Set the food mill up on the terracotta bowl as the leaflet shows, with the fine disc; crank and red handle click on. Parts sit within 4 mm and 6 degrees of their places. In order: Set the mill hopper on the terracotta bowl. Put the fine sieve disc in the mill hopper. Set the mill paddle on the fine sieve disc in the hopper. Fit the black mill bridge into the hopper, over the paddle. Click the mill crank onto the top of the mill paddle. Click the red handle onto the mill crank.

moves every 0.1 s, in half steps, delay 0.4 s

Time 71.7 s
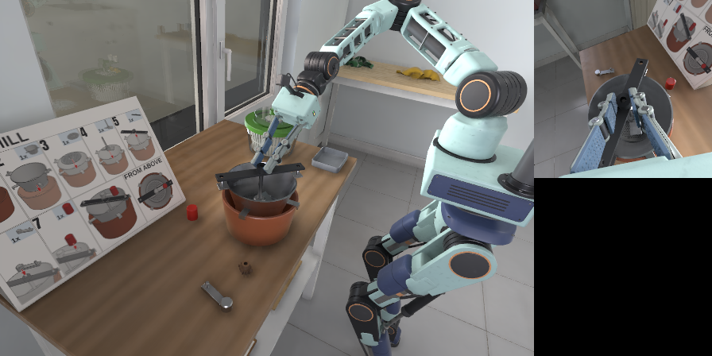C533 R507586407454565439420500560024e599508505

hold
R501500502
R503502503500498500500
R501504502
R500506500
R500510500
R500500500
hold
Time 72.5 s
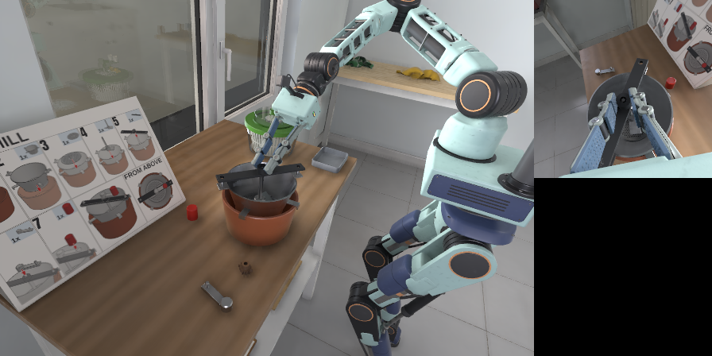C533 R507587407454565439420500560024e599509505

hold
hold
hold
hold
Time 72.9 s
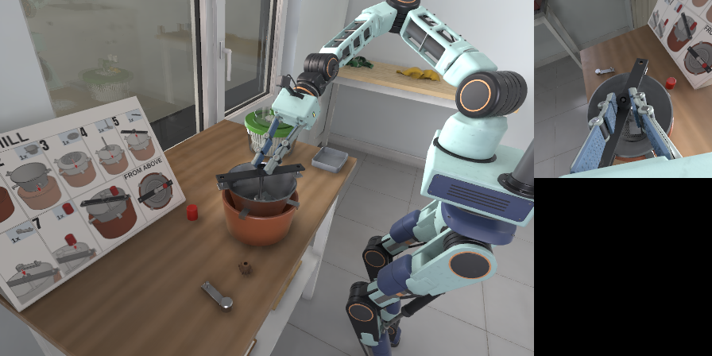C533 R507587407454565439420500560024e599510506

hold
R500496500
R499494498
hold
R499502498
R500504500
R501504502
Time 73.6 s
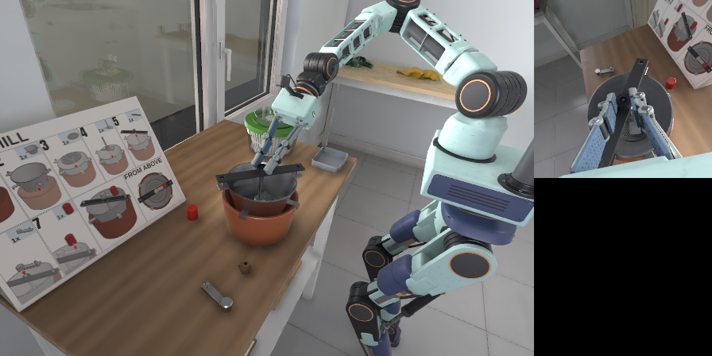C533 R507586407455565439420500559024e599510505

R501504502
R501504502
R501506502
R501508502
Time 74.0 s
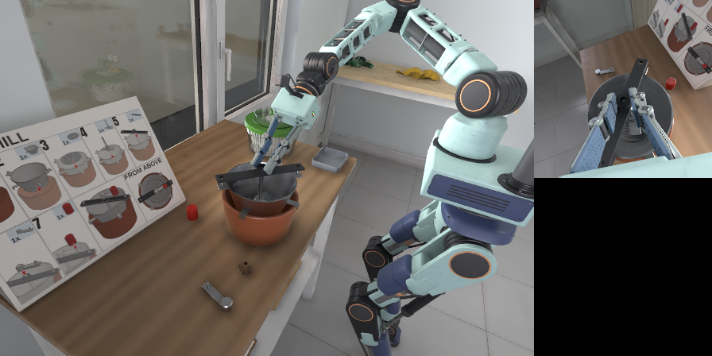C533 R506586407455565439420500559024e599510505

R500510500
R500510500
R500510500
R500508500
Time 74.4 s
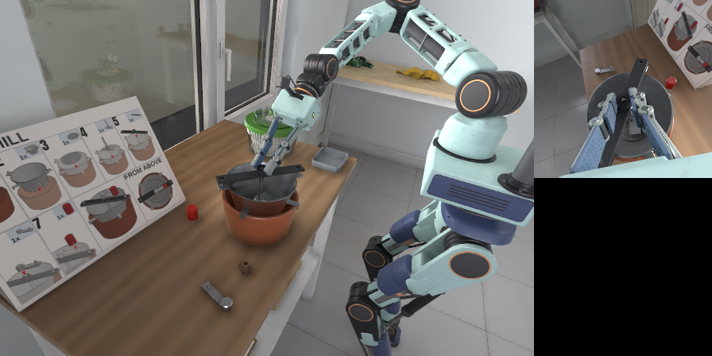C533 R507587407455565439420500560024e599510505

hold
hold
R500500500500500500518
hold
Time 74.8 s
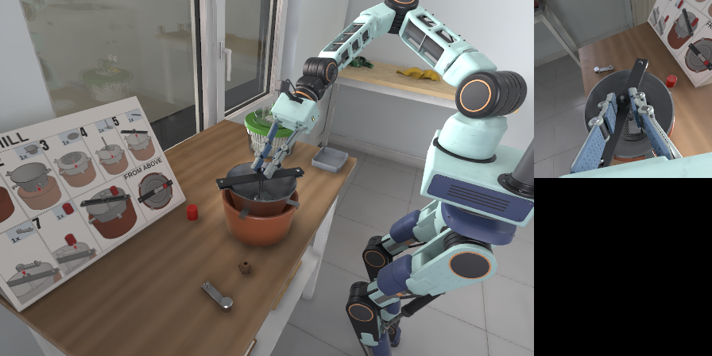C533 R507590407455565439420500559024e598511505

hold
hold
hold
R504488505
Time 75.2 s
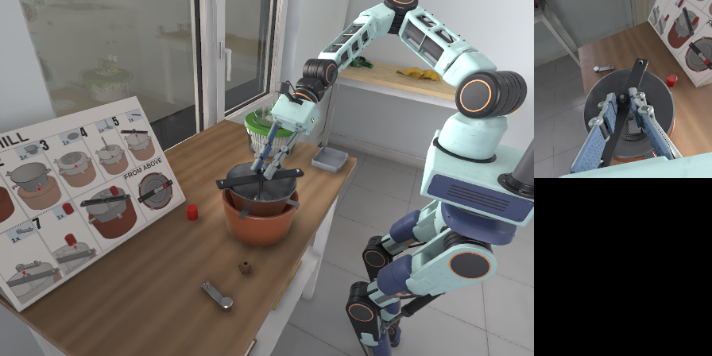C533 R507590407455565439420500559026e598511505

R509472511500500500505
R512462514
R513458515500500500508
R512460514
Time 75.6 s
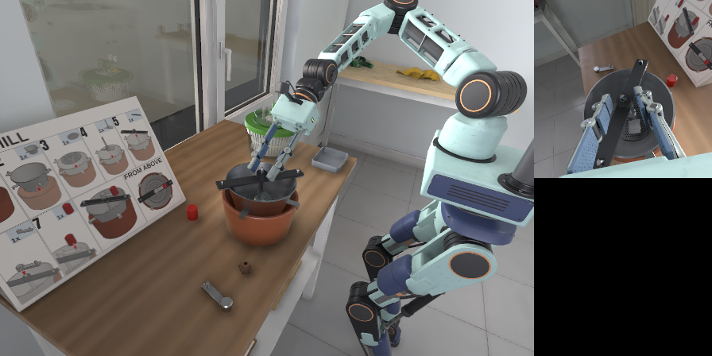C533 R507590407455565439420500559042e598511505

R509466513
R504480507
R501494502
hold
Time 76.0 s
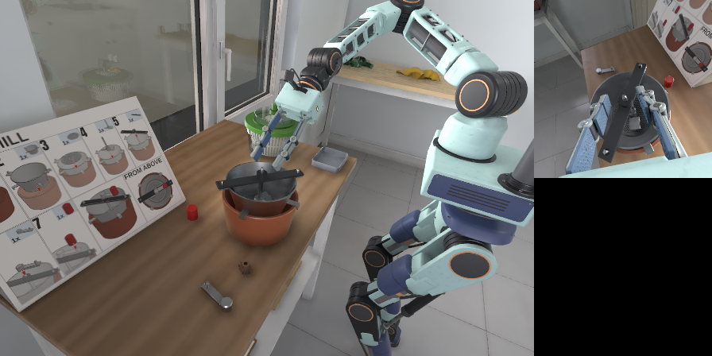C533 R509583410454565439420499560050e604510508

R500500500
hold
R500500484
R500500463
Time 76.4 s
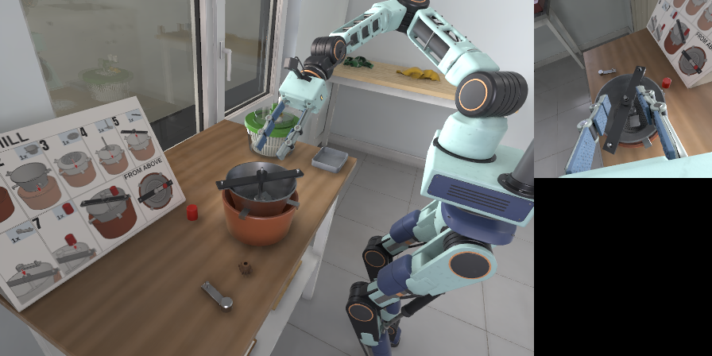C533 R510578412454565439420499560050e607510509

R500502439502504499500
R499506422502510499500
R499510419500512500500
R498512428500512500500
R499512438502510499500
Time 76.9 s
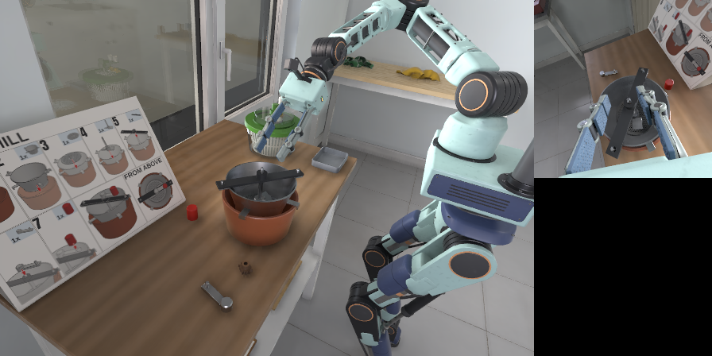C533 R510578408454565439420500560050e605507507

R495508436501510502497
R493512434501512502497
R491516434501512502500
R491524434502512499500
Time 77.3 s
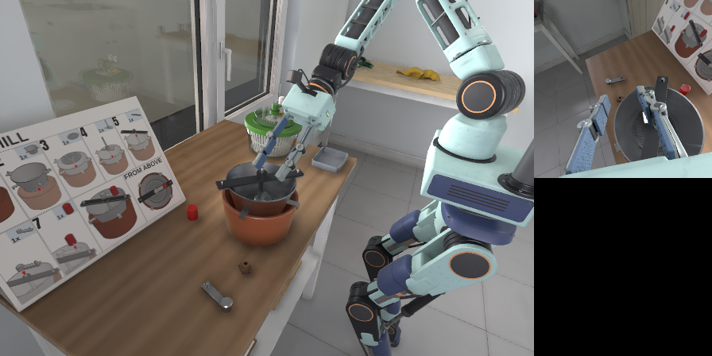C533 R510580392451565443424500565050e595481479

R488532431502514499500
R488540428502514499500
R489544435502512499500
R487548445502512499500
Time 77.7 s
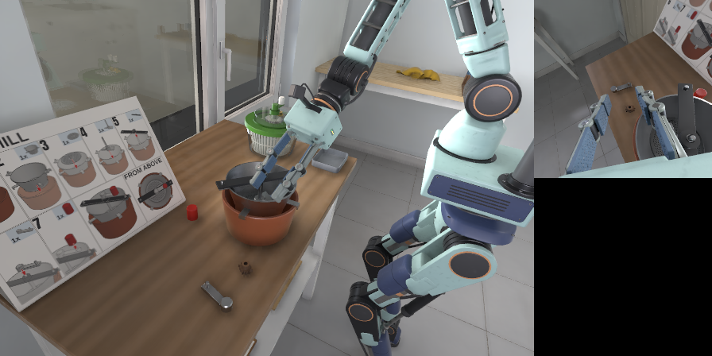C533 R509583377446565447430500571047e591468445

R485550452502512499500
R482554452500512500500
R482560458500510500500
R483558468501506502500
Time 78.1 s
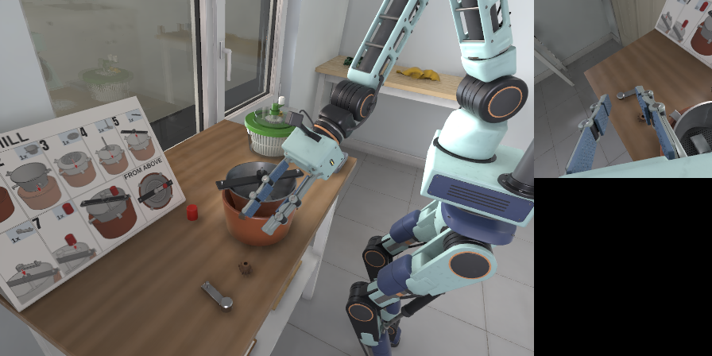C533 R505591363442566453437500578047e586471424

R482552476503504500500
R486544483
R491534489
R495520497
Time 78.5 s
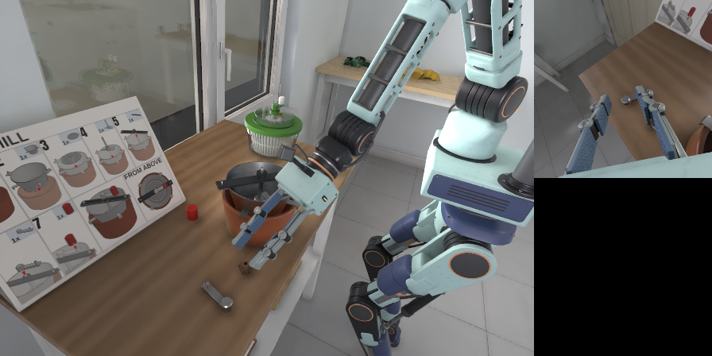C533 R501603353438566458444500583047e585479398

hold
hold
hold
R496516495
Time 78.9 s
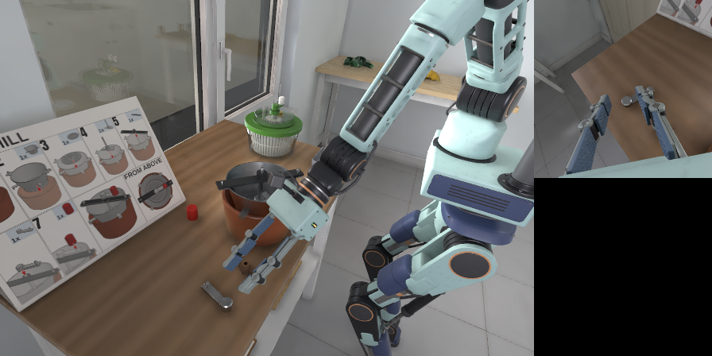C533 R498612349438567460445499584047e583488387

R489532491
R487538491
R486534493
R488528495
